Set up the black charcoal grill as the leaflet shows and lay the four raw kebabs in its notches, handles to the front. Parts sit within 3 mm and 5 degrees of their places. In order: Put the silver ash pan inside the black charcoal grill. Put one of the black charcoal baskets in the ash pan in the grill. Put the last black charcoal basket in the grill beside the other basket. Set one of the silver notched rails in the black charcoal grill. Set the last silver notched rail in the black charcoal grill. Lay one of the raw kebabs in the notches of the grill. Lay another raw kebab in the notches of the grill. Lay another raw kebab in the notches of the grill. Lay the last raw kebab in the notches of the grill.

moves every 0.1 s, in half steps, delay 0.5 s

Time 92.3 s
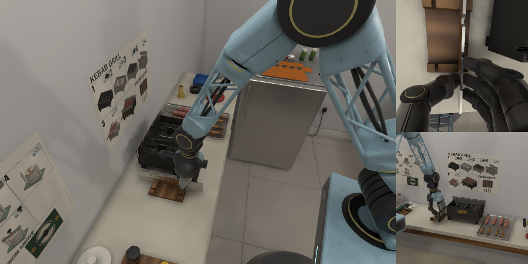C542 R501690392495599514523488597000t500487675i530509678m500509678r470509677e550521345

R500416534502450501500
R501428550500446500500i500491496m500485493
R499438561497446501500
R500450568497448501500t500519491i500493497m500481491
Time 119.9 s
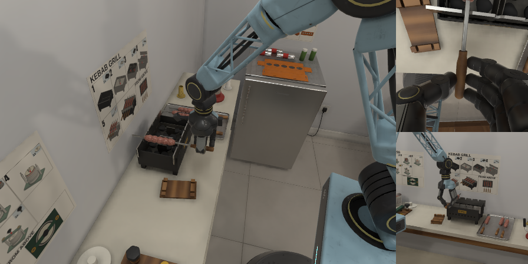C542 R515665413505599510517490598011t500480675i530516678m500515678r470514677e565511347

R502516501501500503500
R503510499
R500506500
R500504500
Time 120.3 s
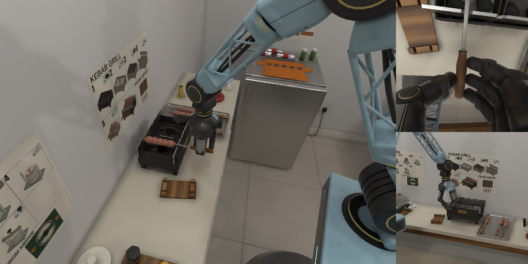C542 R515669413505599510517489598011t500480675i530515678m500515678r470514677e563512348

Rr500492498
hold
hold
Rt500511496i500492497m500494498r500496499
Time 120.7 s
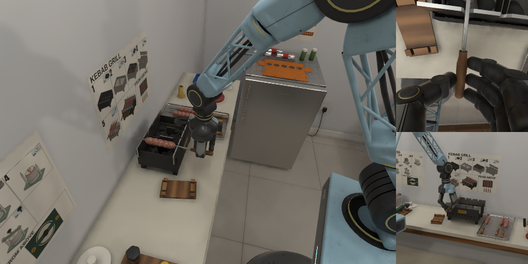C542 R516671414504599510518489598011t500480675i530515678m500515678r470514677e562513349

Rt500499500i500499500m500499500r500500499
Ri500501500m500501500r500501500
hold
Rt500500499i500501499m500501499r500501500
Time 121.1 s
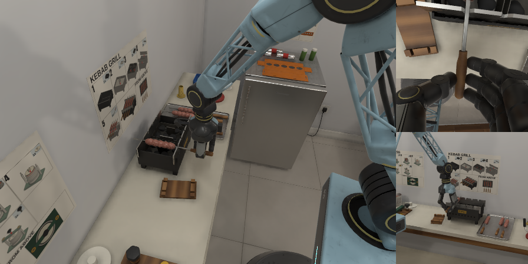C542 R516672414504599510518489598011t500480675i530515678m500515678r470514677e562513349

Ri500501500m500501500r500502500
Rt500498500i500503500m500503500r500503500
Rt500497500r500503500
Rr500502500
